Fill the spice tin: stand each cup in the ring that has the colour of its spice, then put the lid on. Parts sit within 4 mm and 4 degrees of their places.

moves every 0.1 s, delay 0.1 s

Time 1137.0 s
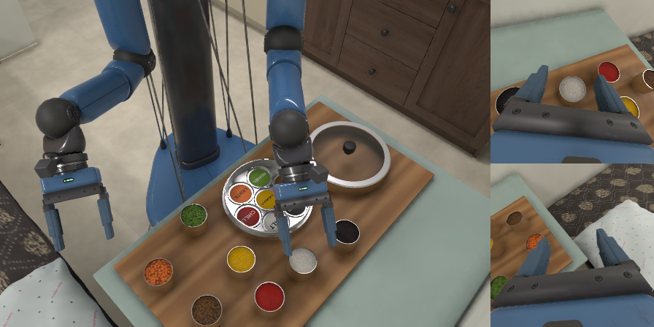C553 R427675336522559422404500472078e431666455 L531684338518557420402500478078e523660464

L501506498
L501512495
L502514493
L501512494
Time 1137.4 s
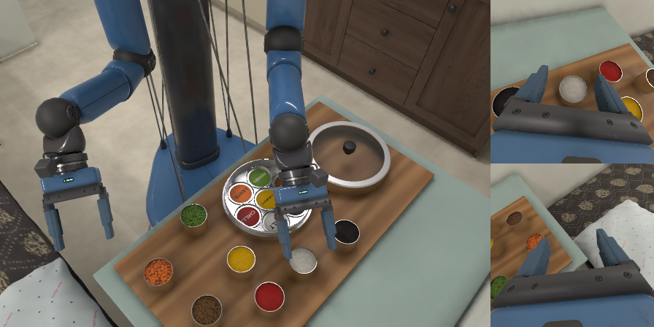C553 R427675336522559422404500472078e431666455 L531686337518557420402500478078e523660463

L501509496
L500506497500500501467
L500503498
L500502499
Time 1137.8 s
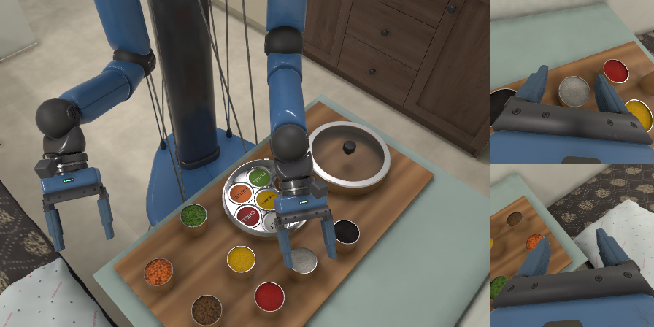C553 R427675336522559422404500472078e431666455 L532691335518557420402500478078e523659462

hold
hold
hold
hold
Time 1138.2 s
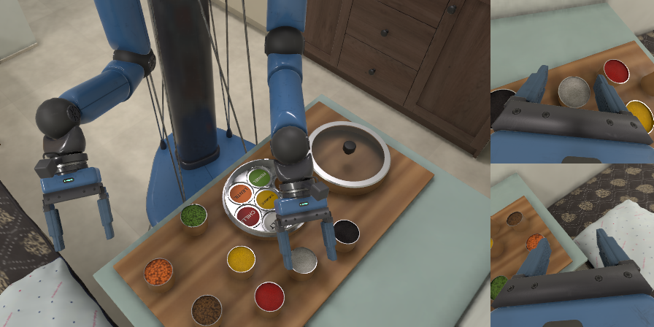C553 R427675336522559422404500472078e431666455 L532691334518557420402500478078e523659461

hold
hold
hold
L500492501
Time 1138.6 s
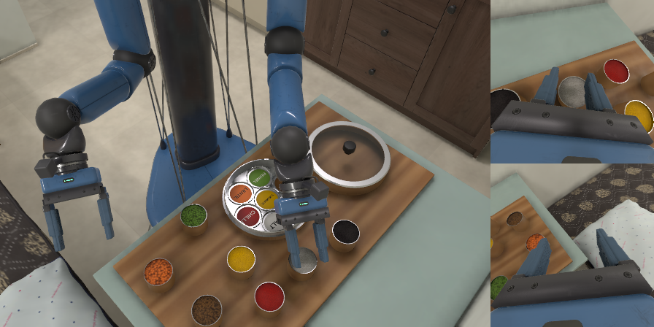C553 R427675336522559422404500472078e431666455 L532691334518557420402500478045e523659461

L500484502500500500533
L499478504
L498478507
L498489508
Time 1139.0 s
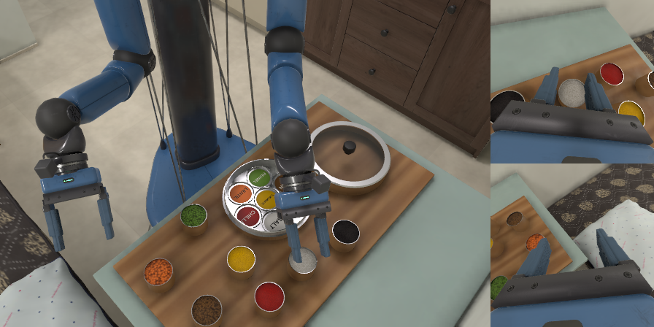C553 R427675336522559422404500472078e431666455 L532686335518558420402499478050e523659462

L499501506
L500504503
L500502501
hold
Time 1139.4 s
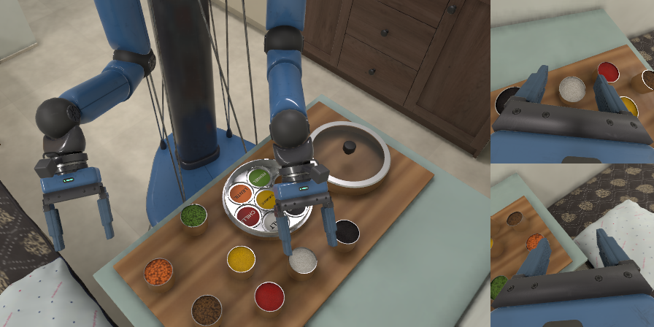C553 R427675336522559422404500472078e431666455 L531683338518558420402500478078e523660464

hold
L501506497
L501512495
L501514494
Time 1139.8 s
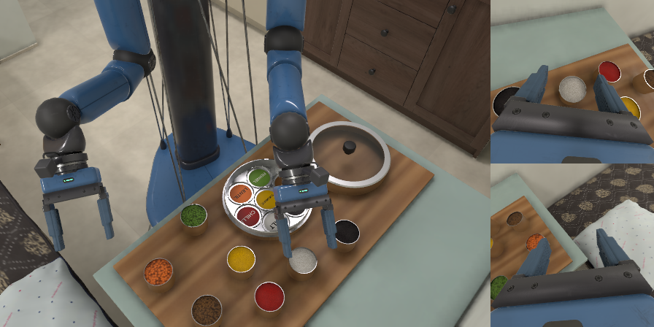C553 R427675336522559422404500472078e431666455 L531686337518558420402500478078e523660464

L501512494
L501509496
L501506497500500500467
hold
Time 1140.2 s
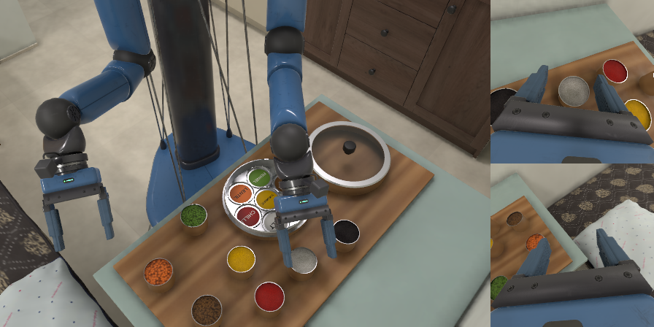C553 R427675336522559422404500472078e431666455 L532691335518558420402500478078e523659462

L500501499
hold
hold
hold
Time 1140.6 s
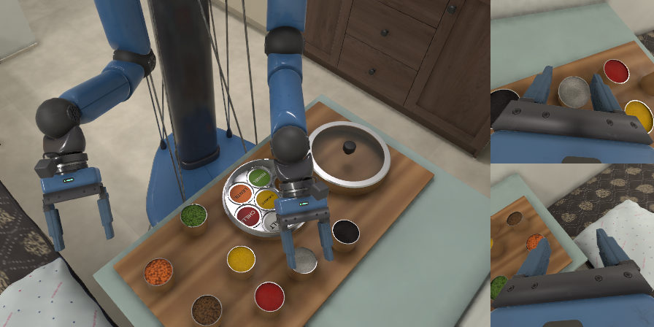C553 R427675336522559422404500472078e431666455 L532691334518558420402500478057e523659461

hold
hold
hold
L500493501
L500484501500500500533
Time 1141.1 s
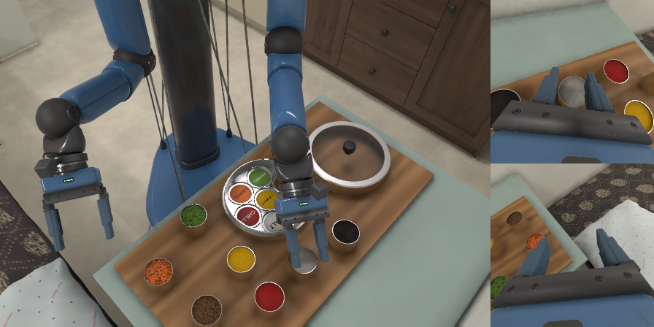C553 R427675336522559422404500472078e431666455 L532691334518558420402500478045e523659461

L499478504
L498478507
L498490508
L499501506
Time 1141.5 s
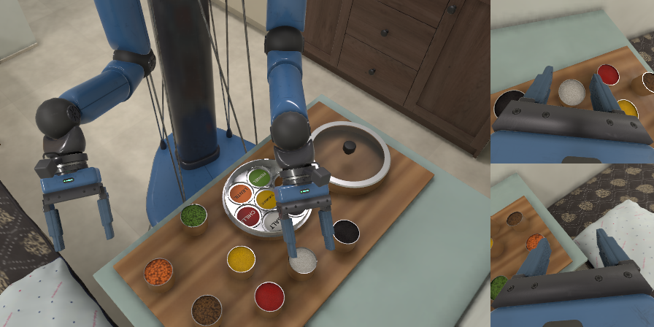C553 R427675336522559422404500472078e431666455 L531682337518557420402500478070e523659462

L500504504
hold
hold
hold
L500506497
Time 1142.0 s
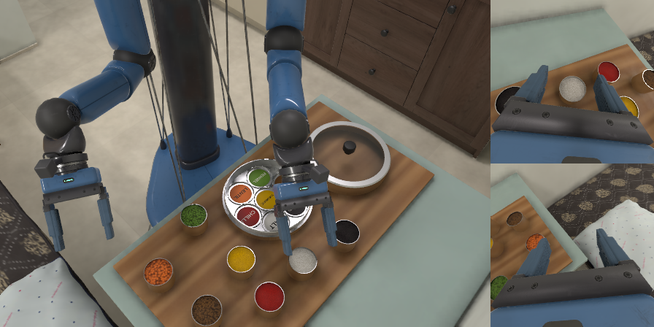C553 R427675336522559422404500472078e431666455 L531684338518558420402500478078e523660464

L501512494
L502514493
L502513494
L501509496
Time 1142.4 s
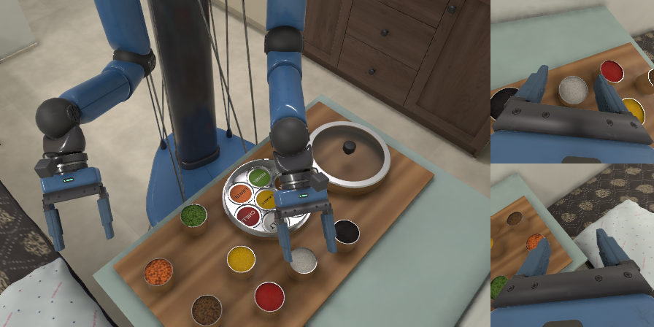C553 R427675336522559422404500472078e431666455 L532688336518558420402500478078e523659463

L500505498500500500467
L500503499
L500502499
hold
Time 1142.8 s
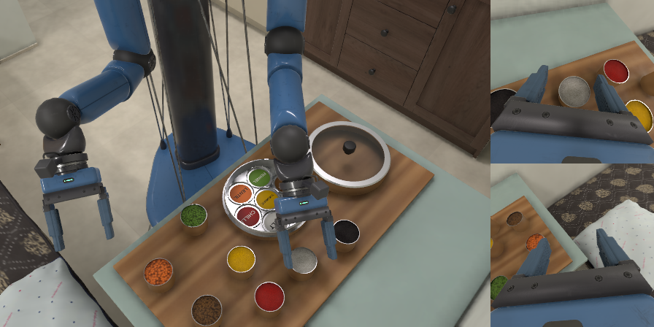C553 R427675336522559422404500472078e431666455 L532691335518558420402500478078e523659461

hold
hold
hold
hold
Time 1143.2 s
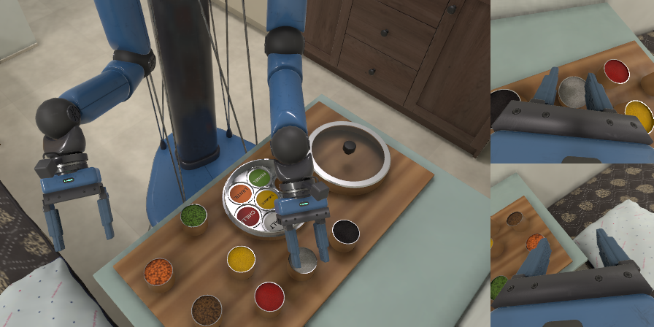C553 R427675336522559422404500472078e431666455 L532691334518558420402500478045e523659461

hold
L500492500
L499484501500500500533
L499478504
L498479508
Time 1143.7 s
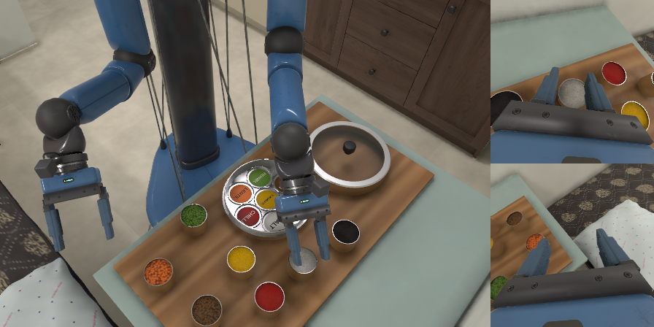C553 R427675336522559422404500472078e431666455 L532688334518558420402500478045e523659461

L498489508
L499501506
L500504503
hold
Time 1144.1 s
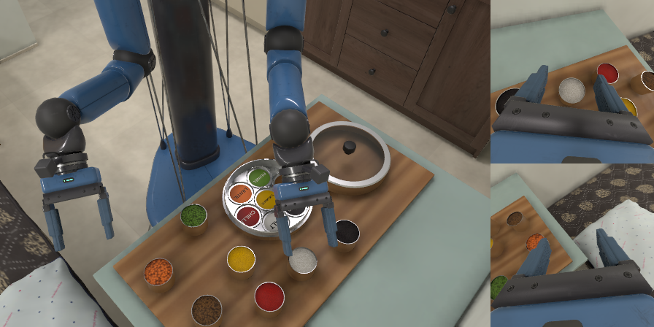C553 R427675336522559422404500472078e431666455 L531683338518558420402500478078e523660464

hold
L500500501
L500501500
L501506498
